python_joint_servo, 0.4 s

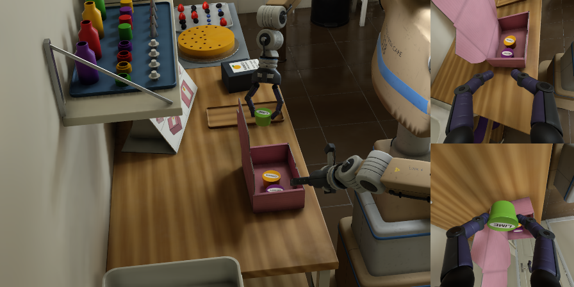R joints 82 46 -100 100 -49 -1 -18, 424 -200 133, 17 42 -89, -93 36 0, 46, tips 0 -30 146, 0 32 146. L joints 38 69 -61 119 -31 -3 127, 375 206 173, 37 -68 -63, -93 -23 -30, 31, tips 0 24 146, 0 -24 146. Torso joints 587. Base. Camera 660 1454 1237, -4 -81 -59, -99 9 -6
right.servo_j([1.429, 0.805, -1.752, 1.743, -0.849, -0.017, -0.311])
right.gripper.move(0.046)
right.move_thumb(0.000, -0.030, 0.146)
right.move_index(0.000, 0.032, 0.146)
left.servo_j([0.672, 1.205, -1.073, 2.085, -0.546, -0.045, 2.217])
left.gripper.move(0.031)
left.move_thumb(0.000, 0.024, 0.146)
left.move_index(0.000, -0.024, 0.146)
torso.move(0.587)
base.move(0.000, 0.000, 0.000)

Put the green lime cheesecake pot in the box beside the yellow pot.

right.servo_j([1.439, 0.481, -1.760, 1.507, -0.891, 0.108, -0.470])
right.gripper.move(0.031)
right.move_thumb(0.000, -0.020, 0.143)
right.move_index(0.000, 0.015, 0.143)
left.servo_j([0.671, 1.207, -1.073, 2.087, -0.545, -0.045, 2.216])
